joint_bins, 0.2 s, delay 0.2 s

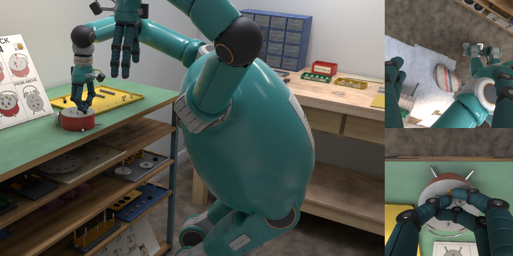R joints 133 50 -83 99 107 -88 7, 490 -36 72, 1 0 -100, 33 94 0, 0, tips 0 -4 142, 12 12 143, -12 -11 126. L joints 78 145 -8 107 -31 115 -63, 248 362 328, 0 0 -100, 0 -100 0, 126, tips 0 75 145, 12 -74 147, -12 -74 147. Torso joints 328. Base. Camera 14 1334 559, 8 -93 -36, -99 -11 6

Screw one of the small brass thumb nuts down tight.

132 129 122 130 131 132 212 0 128 128 128 128 128 128 128 128 128 128 128 128 128 128 128 128 255 128 128 128 128 128 128 128 128 128 128 128 128 128
